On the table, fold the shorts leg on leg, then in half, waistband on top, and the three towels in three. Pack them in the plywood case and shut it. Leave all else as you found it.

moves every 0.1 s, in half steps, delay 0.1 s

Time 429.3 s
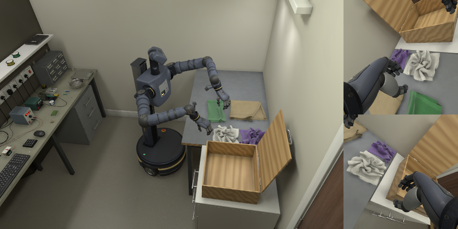C541 R536817574500600501596500473038t515520624i521573625m504574625r487574622l472577610e434786574 L576817637500600500436500577038t515479624i521427625m504426626r487426622l473424609e558775737

hold
hold
R514508508500494500500 L494506494495498496500
R530518518500488500500 L488514486493496490500
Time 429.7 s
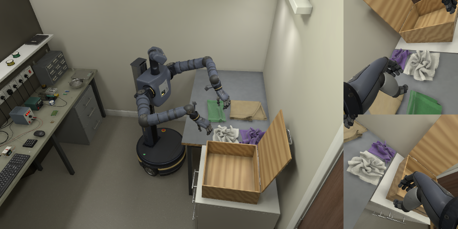C541 R536817574500600500596500473038t515520624i521573625m504574625r487574622l472577610e434786574 L576817637500600500436500577038t515479624i521427625m504426626r487426622l473424609e558775737

R547532527500482500500 L482526480489492488500
R556544531500478500500 L479536475485490485500
R558550532500474500500 L478542473483490482500
R555550529500474500500 L478544473483490482500
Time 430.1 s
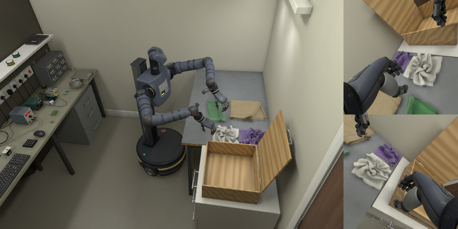C541 R546825580500600501599500488038t515520624i521573625m504574625r487574622l472577610e445790576 L572823632511599491432514572038t515479624i521427625m504426626r487426622l473424609e558777735

R549550528500474500500 L480546477482490483500
R543552524499474498500 L482550480482490483500e500530475
R539554522499474498500 L486552483483490482500e498532471
R534556516499476498500 L487552484483490482500e498540471
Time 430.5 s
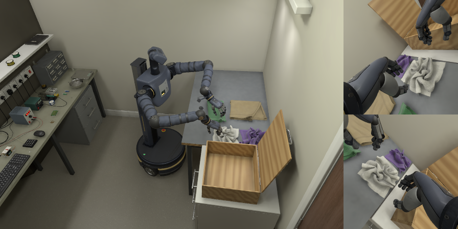C541 R556836586500600500600500508038t515520624i521573625m504574625r487574622l472577610e455796579 L569833627525595479430532564038t515479624i521427625m504426626r487426622l473424609e558784730

R527558512500476500500 L489556488483488482500e497550470
R522560511500476500500 L493558490482488483500e495552471
R515560508500478500500 L494558494484492484500e497554477
R508560502500482500500 L498560496488494486500e496548480
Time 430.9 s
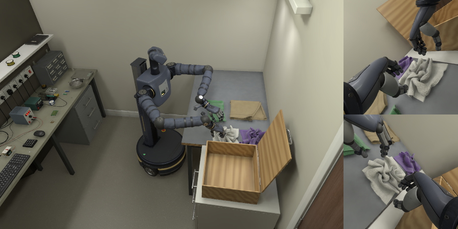C541 R562849588500600500597500526038t515520624i521573625m504574625r487574622l472577610e461803582 L567845624539587470431549553038t515479624i521427625m504426626r487426622l473424609e558795724

R504562500499490498500 L500564496
R504566498e506532506 L503568496
R504552498e507516505 L504554495
R501540502 L504542498
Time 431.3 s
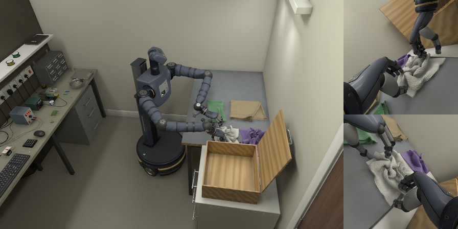C541 R563862588500600500595500532038t515520624i521573625m504574625r487574622l472577610e463809584 L568859622544584468432554550038t515479624i521427625m504426626r487426622l473424609e556804721

R499522503 L503520501
Ri501502501 L500508500
hold
Ri501503501 L502502499t500502500
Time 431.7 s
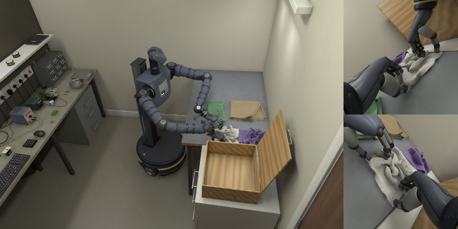C541 R564865588502600500595499532037t515520624i520572625m504573625r487574622l472577610e463810584 L568863622544584468432554550037t515478624i521427625m504426626r487426622l473424609e556805721

Lt500503501
R496512502504500498500i501504501m500502501
R494510501504498491500
R493508499507498483500i502505501 Lt500504500
